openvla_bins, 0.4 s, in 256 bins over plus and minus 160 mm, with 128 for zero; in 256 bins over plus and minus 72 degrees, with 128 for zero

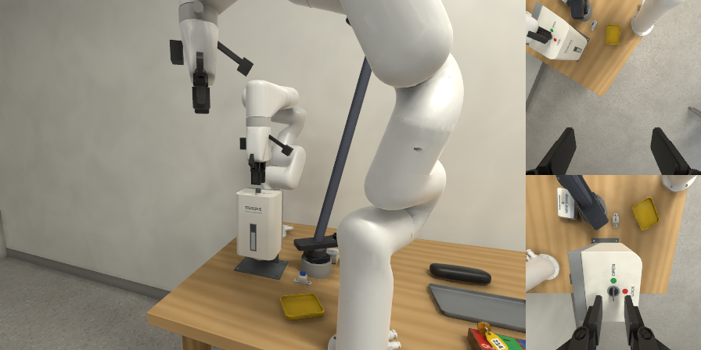R -14 3 771, -1 99 16, -34 15 -93, 28. L -127 -144 512, 0 99 15, 23 15 -96, 89. Camera 445, 0 -99 -15

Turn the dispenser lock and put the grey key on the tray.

128 140 130 128 128 128 41 128 128 128 128 128 128 255
